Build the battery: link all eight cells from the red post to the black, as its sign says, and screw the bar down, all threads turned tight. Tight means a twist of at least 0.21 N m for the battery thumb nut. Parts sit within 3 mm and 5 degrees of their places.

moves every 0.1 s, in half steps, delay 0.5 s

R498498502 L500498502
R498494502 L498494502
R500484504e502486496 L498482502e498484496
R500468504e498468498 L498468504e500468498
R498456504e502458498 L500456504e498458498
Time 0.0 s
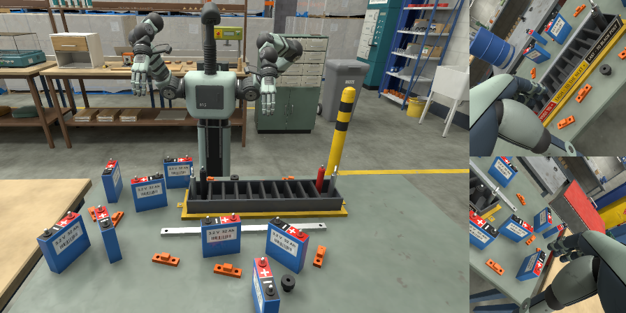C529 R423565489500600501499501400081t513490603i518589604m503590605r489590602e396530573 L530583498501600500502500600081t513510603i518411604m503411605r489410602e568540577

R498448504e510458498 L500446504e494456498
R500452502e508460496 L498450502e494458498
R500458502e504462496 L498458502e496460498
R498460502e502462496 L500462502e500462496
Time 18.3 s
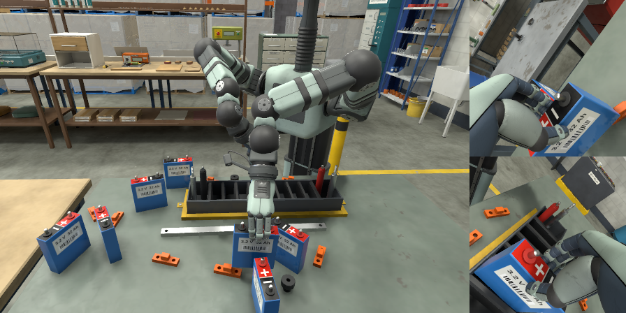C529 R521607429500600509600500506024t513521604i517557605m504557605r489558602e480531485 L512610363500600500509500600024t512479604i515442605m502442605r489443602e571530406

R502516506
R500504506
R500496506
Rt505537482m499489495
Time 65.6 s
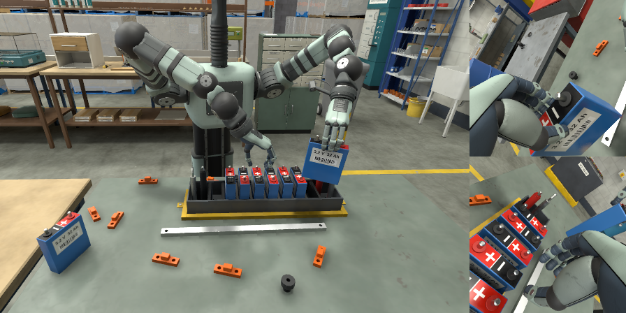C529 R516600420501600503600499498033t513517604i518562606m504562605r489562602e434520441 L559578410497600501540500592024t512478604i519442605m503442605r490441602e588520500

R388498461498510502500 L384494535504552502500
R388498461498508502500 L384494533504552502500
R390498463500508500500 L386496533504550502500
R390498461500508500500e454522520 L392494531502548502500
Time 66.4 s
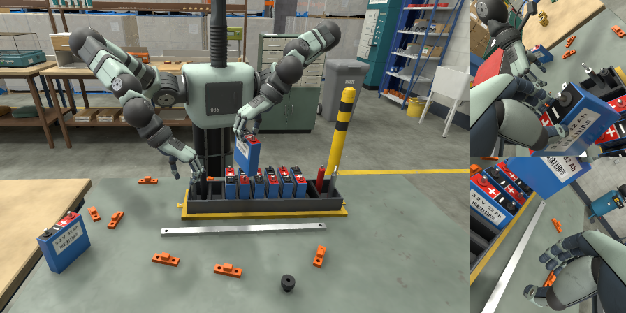C529 R466600401501600502599500485033t513517604i518562606m504562605r489562602e399524451 L507578424498600509594499534024t512478604i519442605m503442605r489441602e574518486

R394508463498508502500 L500550504e500528476
R392516461498510500500 L504572502
R392522461498510500500 L502578502m501514494r501506499
R394522463498508502500 L502564504
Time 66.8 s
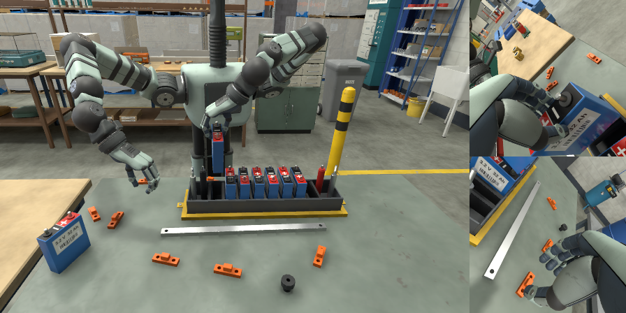C529 R441601391501600501597499478033t513517604i518562606m504562605r489562602e390528456 L488579428500599512600500506024t512478604i519442605m503442605r489441602e561519478

R404518469500506502500 L500538504
R432510479500506500500 L502514504
R460502488498504500500
R482498498
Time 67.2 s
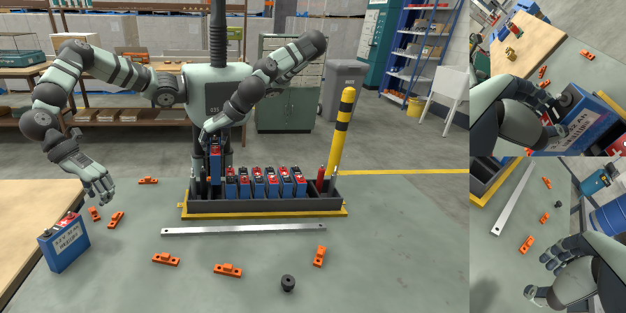C529 R417603381501600500596499471033t513517604i518562606m504562605r489562602e387532455 L487592429500599513600500504024t512478604i519442605m503442605r489441602e560524473

hold
hold
hold
hold
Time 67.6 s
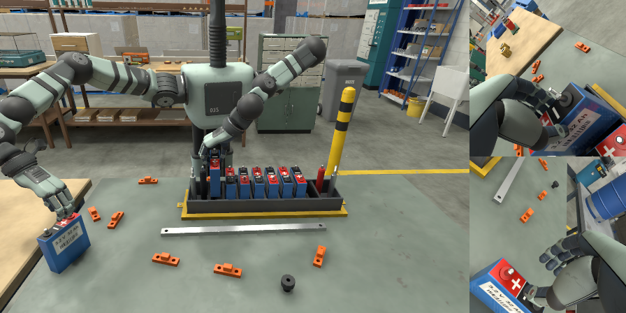C529 R398608374501600501594499467033t513517604i518562606m504562605r489562602e388539450 L487601429500599513600500504024t512478604i519442605m504442605r489442603e560528470

R502498504
L504494504
L506494504
hold
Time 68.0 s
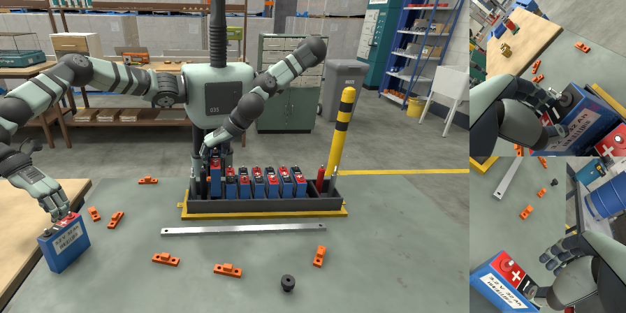C529 R396608374500600500594500466033t513517604i518562606m504562605r489562602e388540449 L487601429500599512600500504024t512478604i519442605m504442605r489442603e560528470

hold
L502496504
Lt504464483r501507498
R502500506t500497500i500502500m500503500r500503500 L502496504
R500510508i500503500 L500502504498502500500
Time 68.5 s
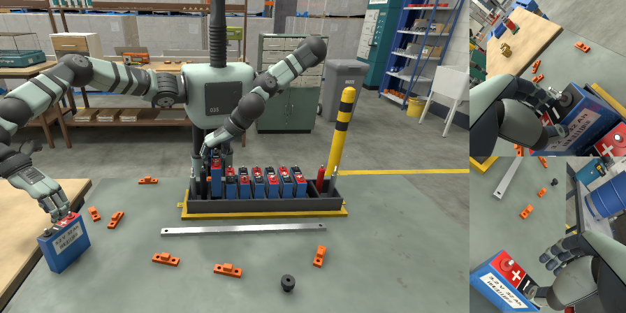C529 R396608374500600500594500466033t513517604i518562606m504562605r489562602e388541449 L488601429500599512600500504024t512478604i519442605m504442605r489442603e560528470

R498524508r500503500 L500508502
R500544506500498500500 L500510500498502498500
R502550504 L500508498
R502538504 L502506498496500500500
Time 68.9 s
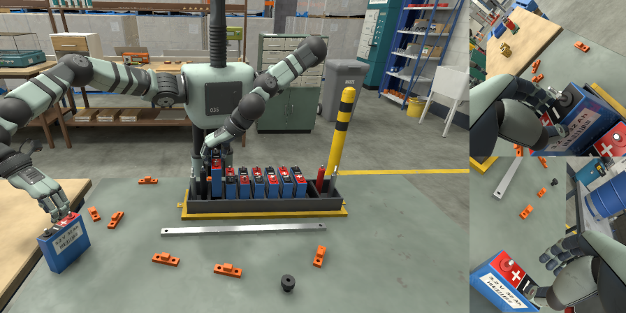C529 R396608374500600500594500466033t513517604i518562606m504562605r489562602e388541449 L488601429500599512600500504024t513478605i519442605m504442605r489442602e560528470

R502520504 L502508500494500500500
R502506506 L502510510490500500500
L502514518486500500500
L502524522488500500500
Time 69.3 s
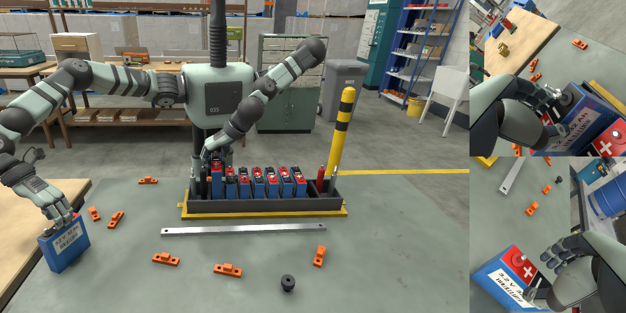C529 R396617374500600500594500467039t512514604i518565606m504565605r489566602e387545447 L487604428501599511600499503024t514478605i519442605m504442605r490442602e559529469

L502530518490500500500
L502532514
L502530510498498500500t502464482m500513495e502522488
L502524506
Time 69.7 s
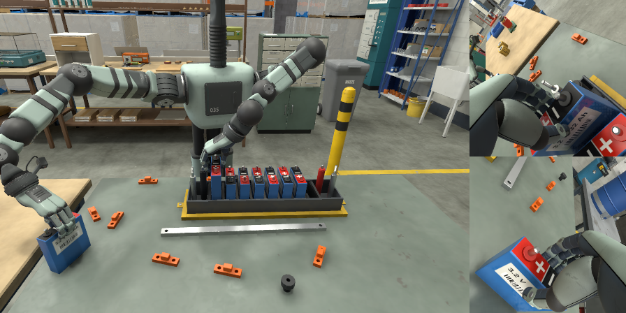C529 R396620374500600500594500467039t512514604i518565606m504565605r489566602e387547447 L487607429501600505600499502024t514478605i519442605m504442605r490442602e559529469

L502514504
L502504504
hold
hold
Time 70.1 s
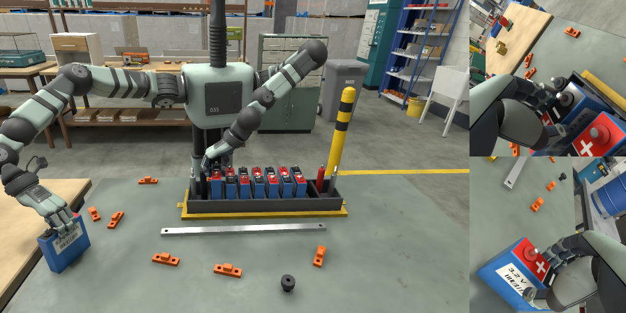C529 R396620374501600500594500467039t512514604i518565606m504565605r489566602e387547447 L487614431501600500600499502024t513478605i519442605m504442605r490442602e561530469

hold
hold
hold
R506496506
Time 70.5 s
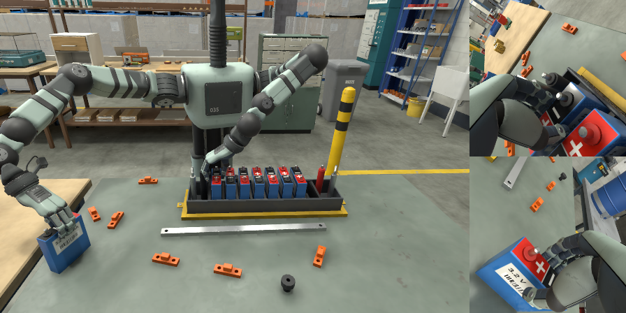C529 R396620374500600500594500467039t512514604i518565606m504565605r489566602e387547447 L487618431501600499600499503024t513478604i519442605m504442605r490442602e561533468

R508496506
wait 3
Rt500504500i500496500m500496500r500496500 L502498504t501480494i498511497m500507498r500503499
Rt500505500i500494500m500495500r500495500 Lt500499500i500501500m500501500r500501500
Rt500505500m500495500r500495500 Lt500501500i500499500m500499500r500499500
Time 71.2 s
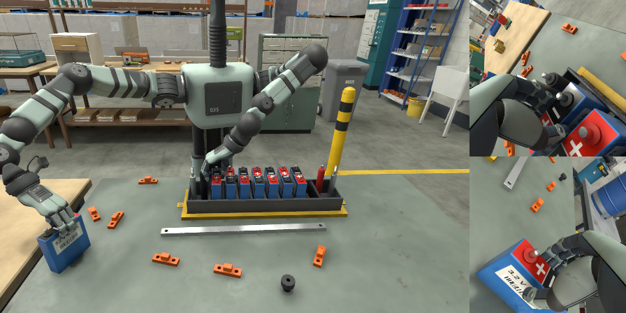C529 R396620375501600500594500467039t512514604i518565606m504565605r489566602e387546447 L487618431501600499600499503024t513478604i519442605m504442605r490442602e561533468

Rt500504500i500494500m500495500r500494500 Li501499500
R504496504t500503500i500494500m500495500r500494500 Lt500500499m500499500r500499500
Rt500498500i500498500m500495500r500494500 Lt500501500i500499500m500499500r500499500
Rt501513497i499492498m500497499r500496499 Lt500504500i500496500m500496500r500495500
Rt503529490i499485494m500494497r500496499 Lt500505500
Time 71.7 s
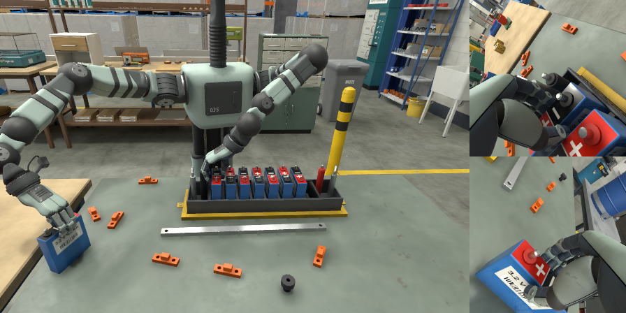C529 R396620375501600500594500467031t513517604i518561606m504561605r489562602e387546447 L487618431501600499600499503026t513480605i519441605m504441605r490442602e561533468

Rt505539483i499480492m500491496r501494498 Lt500505500r500497500
Lt500506500i500501500m500500499r500501500
R502488504t504537483i500478492m500489496 L504494504m500502500
R502476504 L504486504t500506500i500502500m500503500
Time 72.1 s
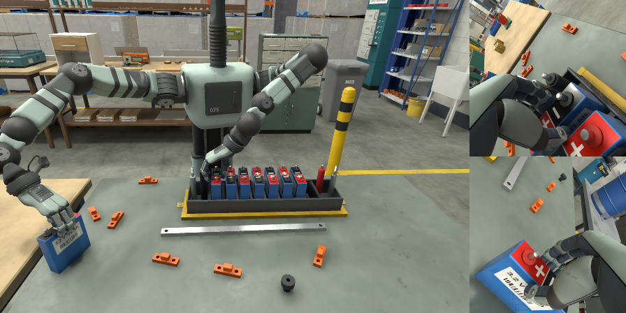C529 R397620375501600500594500467028t512517604i518557606m504557606r489556603e387546447 L487617431501600499600499503029t513481604i519439605m503439605r490439602e561533468

R504466504i499477491 L504470504498500500500t500506500
R504462506 L504452506i500501500
R504464508 L502452506
L500464504t500499500
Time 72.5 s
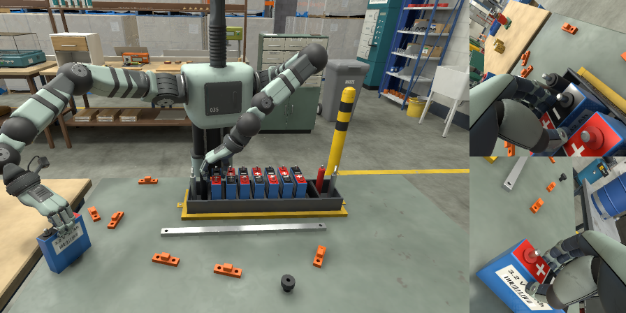C529 R397620375501600500594500467024t514521604i517557605m503557605r490556602e387546447 L487617432501600499600499503033t513482604i519437605m503437605r490436602e561533468

L500480502t500497500i499500500m500499500
R500494502 Lt500496500
Rt500537483
L502498504
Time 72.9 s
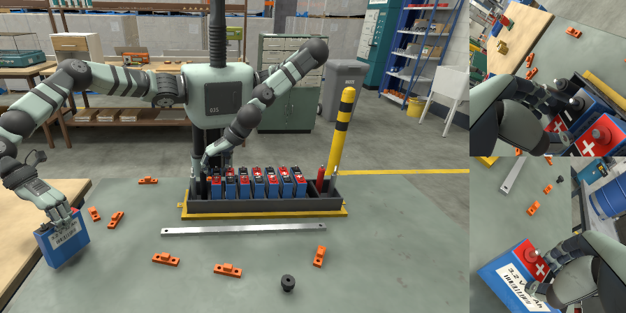C529 R397615375501600500594500467024t514520604i515557605m502556605r490555602e387544448 L488610431501600499600499503036t513487604i519438605m504439605r490437602e562529470

R504492506
hold
hold
L502498504
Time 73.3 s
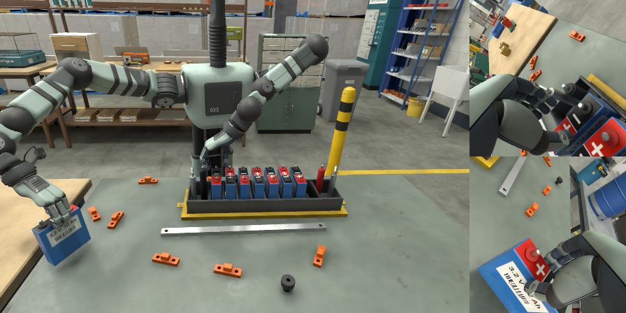C529 R396614375501600500594500467023t515520604i514557605m502556605r490554602e387543448 L487607431501600499600499503034t513485604i518438605m503438605r490437602e562527472

Rt499537483
hold
hold
B497501503
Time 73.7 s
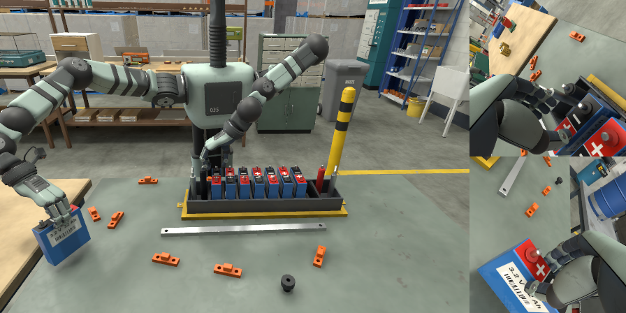C529 R397614375501600500594500467023t514520604i514557605m502556605r490554602e387543448 L487607431501600499600499503033t513484604i518438605m503438605r490437602e562527472

B487505513
L504498508 B473510526
R506484514498500502500 B460514538
B451517546
R504484516 B446519550
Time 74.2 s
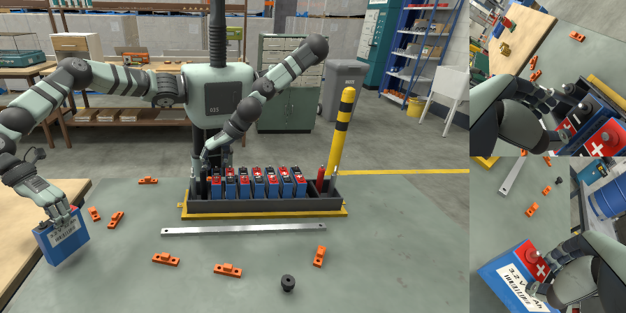C529 R397614375501600500594500467024t513520604i514557605m502556605r490555602e387543448 L487607431501600499600499503033t513484604i518438605m503438605r490437602e562527472

B447518550
Rt499537483m502490496r500496499 B452516545
B461513537
B473509526
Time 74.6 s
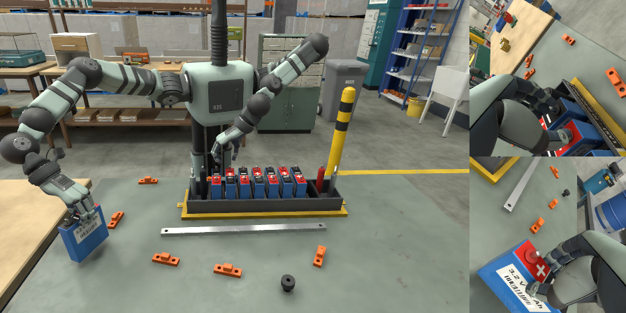C529 R411614381500600501597500476024t513520604i514557605m502556605r490555602e394542454 L497607446501600499599499512033t513484604i518438605m503438605r490437602e567526489

B488504513
hold
hold
hold
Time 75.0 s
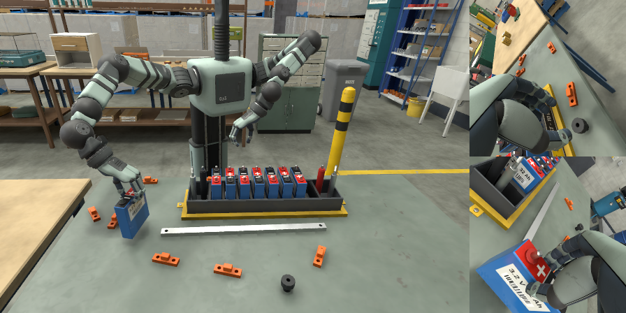C529 R434613398500600500600500490024t512520604i514557605m503556605r490556602e407543465 L509606475501600499596499526033t513484604i518438605m503438605r490437602e572527526

hold
Rt504537483r500493498
hold
hold
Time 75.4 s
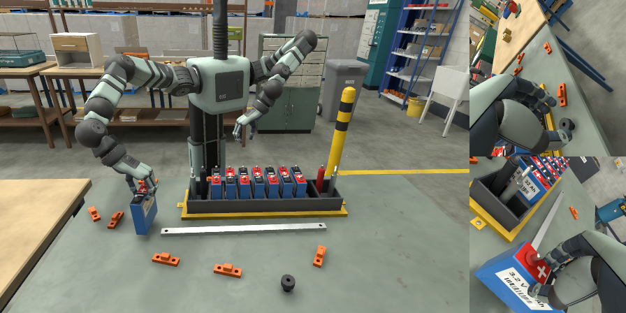C529 R439614400500600500600500494024t509520604i514556605m504557605r489557603e411543469 L511607480502600499595499530033t513484604i518438605m503438605r490437602e572527538

hold
hold
R512480508 L516496508500492500500
R528462514t505537483m500489496 L534490518500482500500
